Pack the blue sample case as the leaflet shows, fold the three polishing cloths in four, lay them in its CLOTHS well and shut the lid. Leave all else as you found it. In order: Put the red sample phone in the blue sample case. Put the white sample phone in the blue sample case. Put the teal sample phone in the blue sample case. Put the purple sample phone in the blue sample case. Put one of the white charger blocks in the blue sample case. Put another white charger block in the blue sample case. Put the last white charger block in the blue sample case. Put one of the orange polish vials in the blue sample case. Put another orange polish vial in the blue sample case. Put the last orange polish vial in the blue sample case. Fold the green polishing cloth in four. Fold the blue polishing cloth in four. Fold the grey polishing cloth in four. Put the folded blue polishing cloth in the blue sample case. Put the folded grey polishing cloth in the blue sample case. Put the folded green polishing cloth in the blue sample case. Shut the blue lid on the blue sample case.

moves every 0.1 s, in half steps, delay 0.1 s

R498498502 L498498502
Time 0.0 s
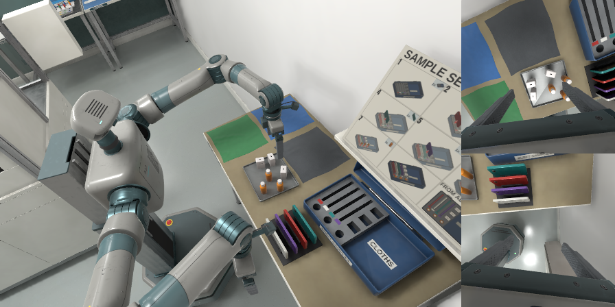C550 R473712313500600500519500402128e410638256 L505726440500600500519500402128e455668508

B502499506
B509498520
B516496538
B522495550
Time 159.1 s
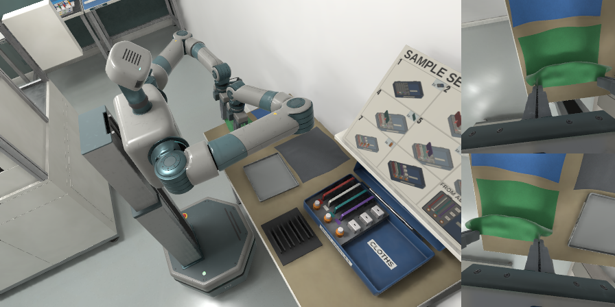C550 R462747476484598493540500409002e524663415 L445747514484599493540500409002e405673585

R489498489 L489498489 B505501500
hold
L496498496
R496498496
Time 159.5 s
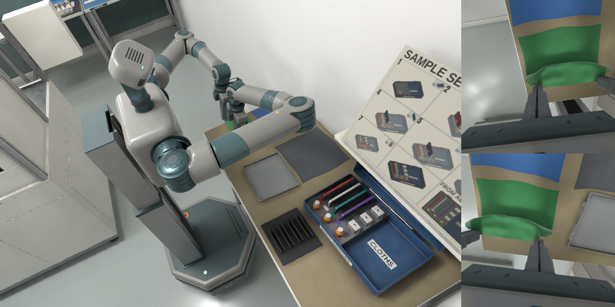C550 R462747476484598493540500409002e525663416 L445747514484599493541500409002e406673586

hold
hold
hold
hold
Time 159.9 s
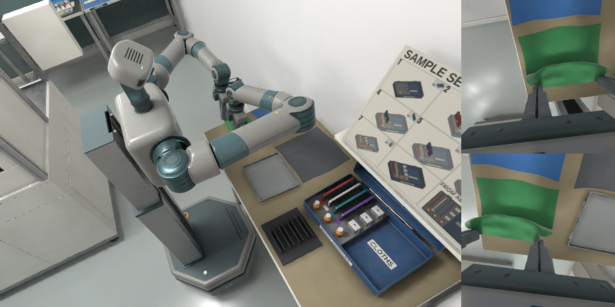C550 R462746475484598493541500409002e525663416 L445747514484599493541500409002e406673586

R502500500500500502500 L502500498500500502500
R508500500498500506500 L506500500498500506500
R516504505495500512500 L514502505495500512500
R522506507493500516500 L522504509493500516500
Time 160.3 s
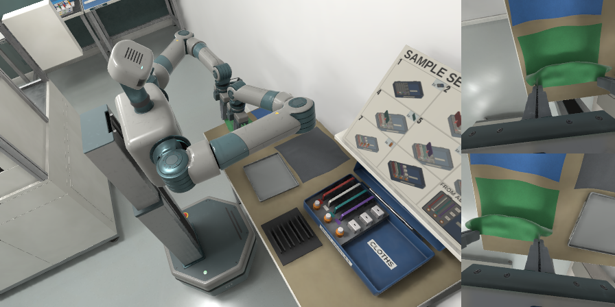C550 R462747476482598492541500409002e525663416 L445747514482598493541500409002e407673586

R527508511491500522500 L529506512491500522500
R533508514491500524500 L533508514489500523500
R535510514491500526500 L535510514489500525500
R535510514489500527500 L535510514489500525500
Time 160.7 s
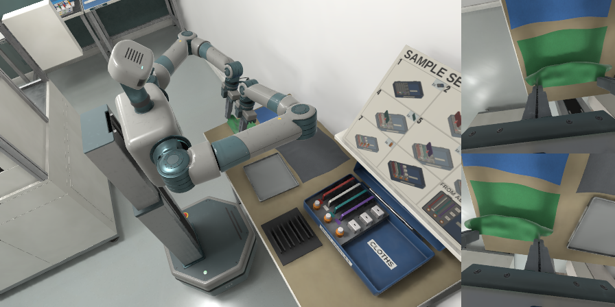C550 R468749479468594486541500409002e526670413 L451748517468594486540500409002e412675584

R535512514489500527500 L535512514489500525500
R535516514489500527500 L533514514489500525500
R533522514489500525500 L533520514489500525500
R531526512489500525500 L533524514489500527500
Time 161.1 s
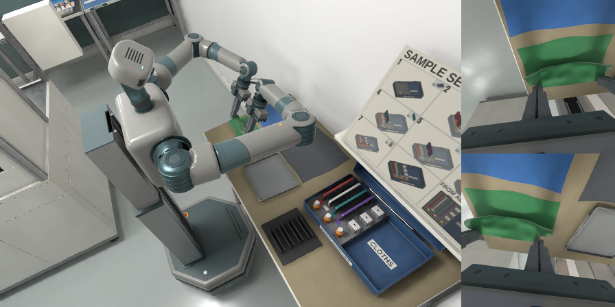C550 R474751481455587480541500409002e526676413 L457751519455587480541500409002e418677582

R531528512489500525500 L531528512489500527500
R533528512489500525500 L531528512491500526500
R529526512491500524500 L530526510491500524500
R524522509491500520500 L526522509493500520500
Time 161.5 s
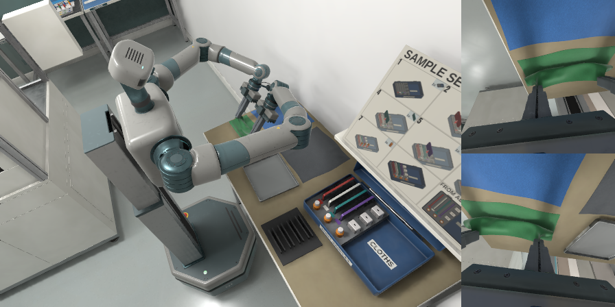C550 R480756484442577474541500409002e523685417 L463756522442577474541500409002e427682577

R518516507493500516500 L520516507493500516500
R514512503495500510500 L514512505495500510500
L508506500498500506500
R502502498500500502500
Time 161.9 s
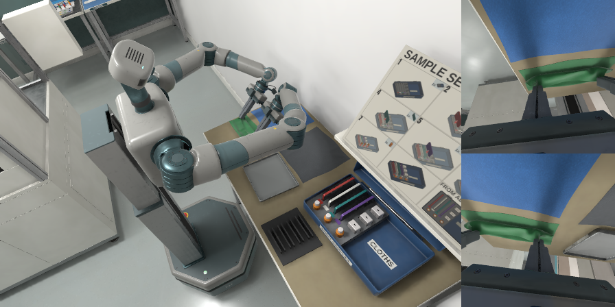C550 R483759485435570471541500409002e519690422 L466759523435570471541500409002e433686572

L500498498
hold
hold
R498498498498500502500 L498496498500500502500
R498496498498500504500 L498496498498500506500
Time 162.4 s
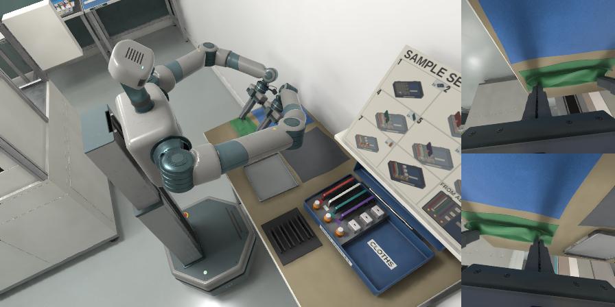C550 R483759485434570471541500409002e518691422 L466759523434570471541500409002e434687572

R496496496496500508500 L496494496495502510500e521498487
R496494496495500512500 L496494496495500512500
R494494496495500514500 L496492496495500514500e529490483
R494492496495500516500 L494494498495500514500e527494483
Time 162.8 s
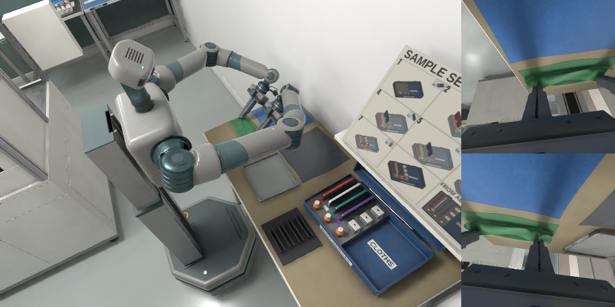C550 R483759485431565469540500409002e517692424 L466758523431565469541500409002e436687570

R494494496495500512500 L496494496495500512500
R496494496495500510500 L496494496496500508500e523492487
hold
L498496498
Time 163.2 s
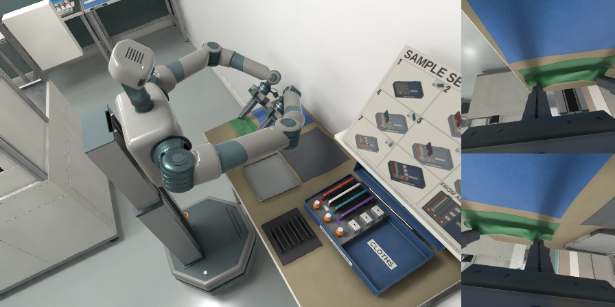C550 R482758485426559468540500408002e515695426 L466758523426559467541500409002e440685569

hold
hold
R500498496500500500534 L498498500500500500534
R500496494 L498496502e508490496
R502496492 L498496506e510486497
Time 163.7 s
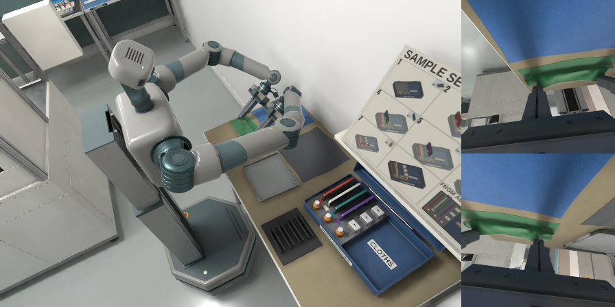C550 R482758485426559467540500409013e514695426 L466758523426559467541500409013e440684569

R505494488 L498494508e510486497
R505494488 L498494506e510488497
L498494504e508494496
R502496494 L498496502e506500496
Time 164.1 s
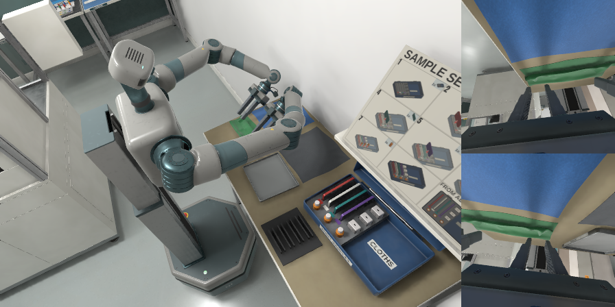C550 R483757484426559467540500409036e515695425 L465757524426559467541500409036e441681569

hold
hold
hold
R502492498500500498500 L502492500
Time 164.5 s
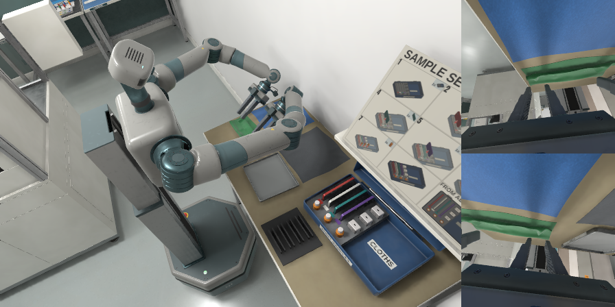C550 R484757483426559467540500409036e516694425 L465757525426559467541500409036e441681569

R508486498502500496500 L506484504502500498500
R516474501502500494500 L514472509502500494500
R522466501504500492500 L519464513504500492500
R526458501505500488500e514458497 L521458515507500488500
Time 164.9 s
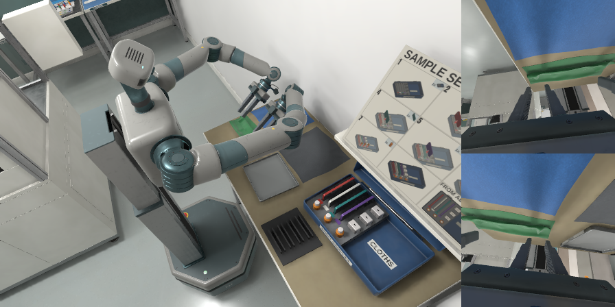C550 R486754484427561468540500408036e516693424 L467754526427561468541500409036e441679569

R526454501507500484500e519452489 L519454515507500484500
R520456501509500482500e521448485 L516456509509500480500
R512458501509500480500e521450483 L510458505509500478500
R508462500509500478500e519452481 L508462502509500478500
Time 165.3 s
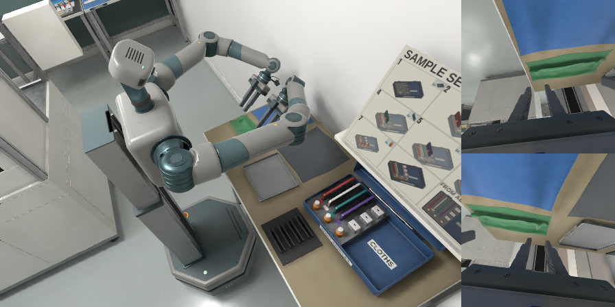C550 R490747485433568471540500409036e520685422 L470747529433569470541500409036e438673572

R506464500509500476500 L506464502509500478500
R504466500509500478500 L506466500509500480500
R502470500509500482500 L504470498509500482500
R502478498507500486500 L502476498507500486500
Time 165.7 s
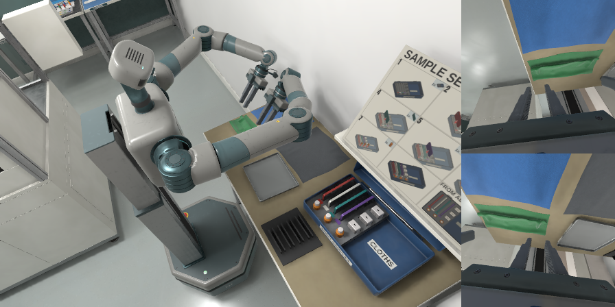C550 R491742485443578474541500409036e523676418 L471742530443578475540500409036e434667575

R504482498505500490500 L502482500505500490500
L500490498502500494500
R500494498502500498500
hold
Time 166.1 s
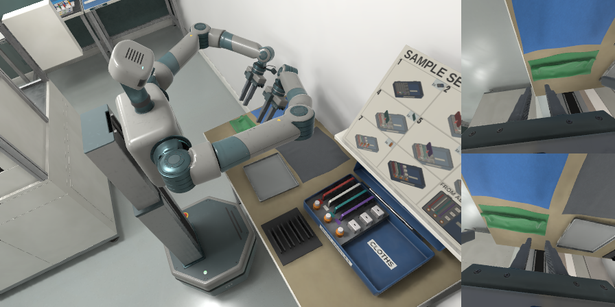C550 R492739485447582476540500409036e525672416 L472739530447582477540500409036e431664577

hold
hold
R498494498e498496504 L500492498e506492496
R498480498e498484504 L500480498e506480496
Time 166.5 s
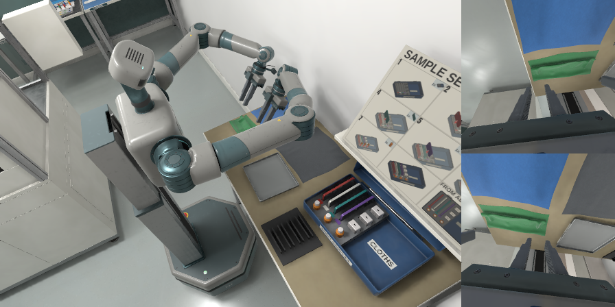C550 R492739485447582477540500409036e525672416 L472739530447582477540500409036e431663577

R498462498e498468504 L500462498e504464498
R498448496e498456504 L498448498e504456498
R498444496e498450504 L496444498e504450498
R498452496e498454504 L498452498e504454498
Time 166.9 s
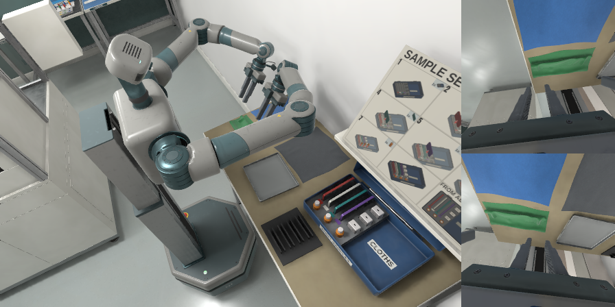C550 R492733485447582477540500409036e525667416 L472733530447582477541500409036e431658577

R498468498 L498470498e506470496
R498486498
hold
hold
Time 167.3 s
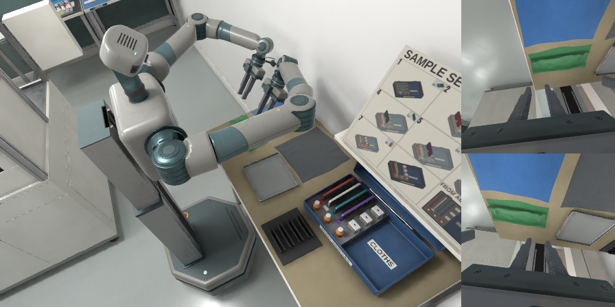C550 R492728485447582477540500409036e525661416 L472728530447582477541500409036e431652577

R500500498502500496500 L500500496502500496500
R502506498504500492500 L502506496503502490500
R504514500507500486500 L504514498505502484500
R506522500507502480500 L506522500507502478500
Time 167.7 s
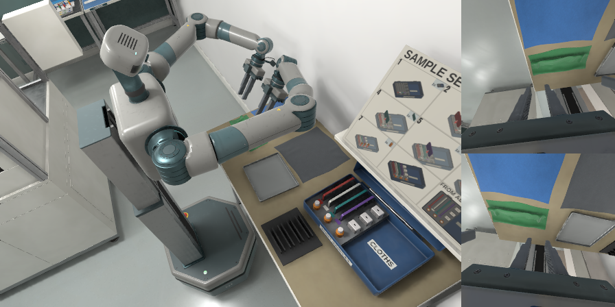C550 R492729485449583478540500409036e525660416 L472729530450584478540500408036e430652577

R508528502509502474500 L508532502511504473500
R508532504512502471500 L512536503514504469500
R510536505514502469500 L514538501514504465500
R510536505514502469497 L514538501512504465497
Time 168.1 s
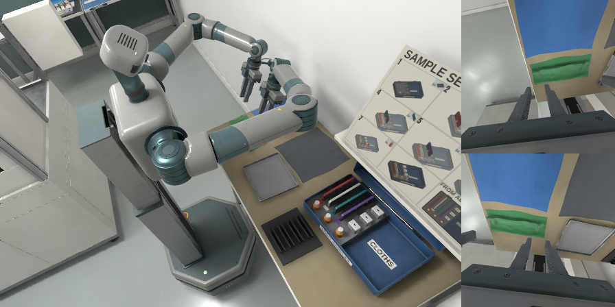C550 R493734486462591483540499408036e526659414 L474735531463592485538500408036e426652579

R512534505514502469500 L514538501512506465500
R512534505514502469500 L514538503512506465500
R512534505514502469500 L514538503514504465500
R512534505514502469500 L514536503514504463500e471510511
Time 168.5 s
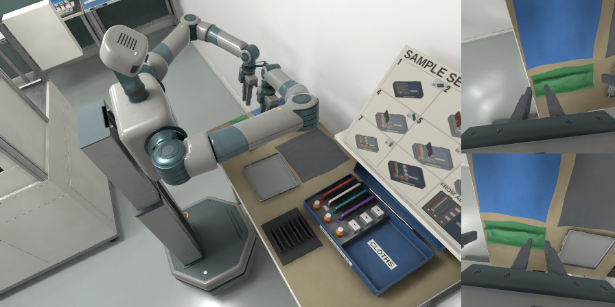C550 R495740488480598491538499408033e527657412 L477742531483598493535499406033e421654582

R512534505514502469500e498488506 L514536501514504463500
R512534505514502469500 L514534501512504463500
R512532505514502467500 L514534501512506465500
R510532505514502467500 L512532501512506465500
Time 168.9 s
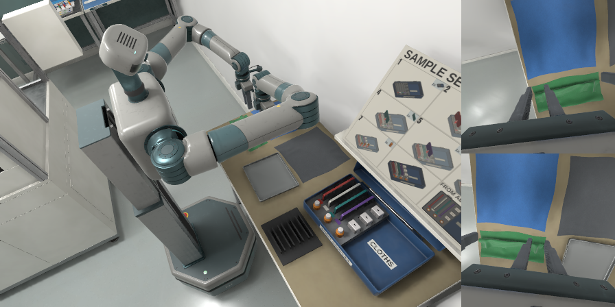C550 R498747489499600499537499407033e527655413 L479748532504600501533499405033e415655584

R506528504514502469500 L502526496512506465500
R502526500514502469500 L494518492510508464500
R494520496514502469500 L487512489508508462500
R486516491512502467500 L485510487508510462500
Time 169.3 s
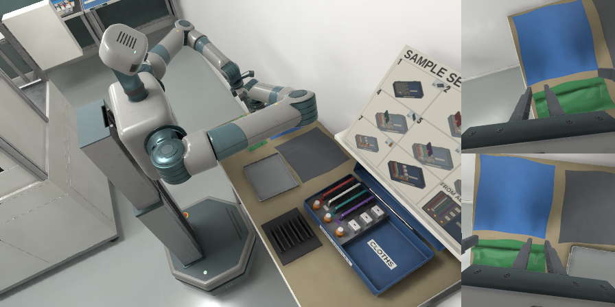C550 R499752489518598506536500407033e526655415 L480753532525597507529500404033e409660585

R482512491512502467500e482508537 L483508487508510462500
R480512491512502467500e478508545 L485508487508510464500
R480512491512502469500 L485508487508510464500
R481510489512502469500 L485508487508510464500
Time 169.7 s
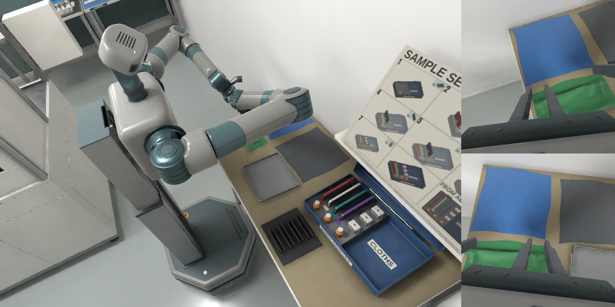C550 R496755488537592513535499406033e523656421 L477755530545589509523499403033e399667587

R479510489512502469500 L483506485508510462500
R477510489512502469500 L481506485508510462500
R471512486512502471500 L477506485508508464500
R465512484509502474500 L471508484508508468500
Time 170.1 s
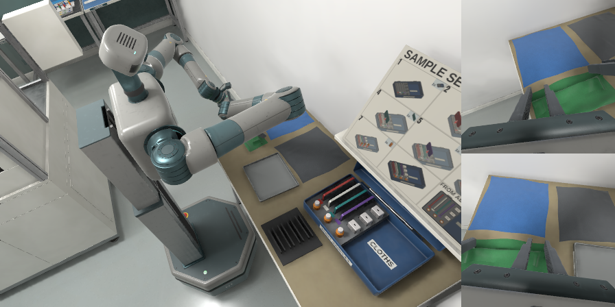C550 R492757486555582519533500406033e517662431 L474757528565575510516499401033e386677587

R455516482507502482500e466554538 L457512482505506478500e450528495
R451518479e473566521 L447516479e462520496
R461522484e482560507 L457522484
R477524489 L475524489
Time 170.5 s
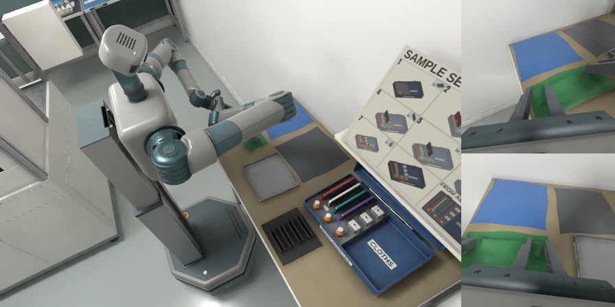C550 R485760484561577521532500405033e513669435 L467759525572568510514500401033e380680586

R490518495 L490518494
R496510496 L496510496
hold
hold
